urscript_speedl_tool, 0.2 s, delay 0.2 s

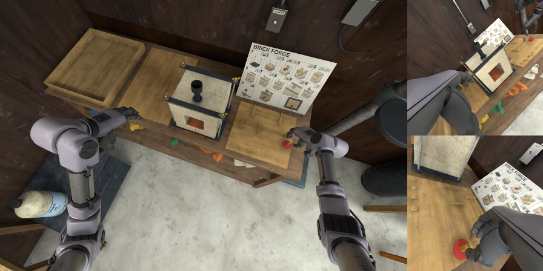R 451 844 304, 0 100 0, -34 0 94, 30, tips 15 25 124, 23 70 125, 5 70 125, -11 40 66, -27 38 60. L -271 573 234, 0 100 0, -50 0 -87, 96, tips 15 25 117, 27 -118 116, 5 -119 117, -17 -119 114, -42 -113 95. Base. Head 0 68. Camera 934, 0 93 37, 100 0 0

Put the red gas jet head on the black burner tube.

speedl(in_tool([0.000, 0.000, 0.125, 0.00, 0.00, 0.00]), a=5) # right
rq_move(174) # right
set_thumb([0.000, 0.000, 0.000]) # right
set_index([0.000, 0.000, 0.000]) # right
set_middle([0.000, 0.000, 0.000]) # right
set_ring([0.000, 0.000, 0.000]) # right
set_little([0.000, 0.000, 0.000]) # right
speedl(in_tool([0.000, 0.000, 0.000, 0.00, 0.00, 0.00]), a=5) # left
rq_move(0) # left
set_thumb([0.000, 0.000, 0.000]) # left
set_index([0.000, 0.000, 0.000]) # left
set_middle([0.000, 0.000, 0.000]) # left
set_ring([0.000, 0.000, 0.000]) # left
set_little([0.000, 0.000, 0.000]) # left
set_base([0.000, 0.000, 0.00])
set_head([0.00, 0.00])
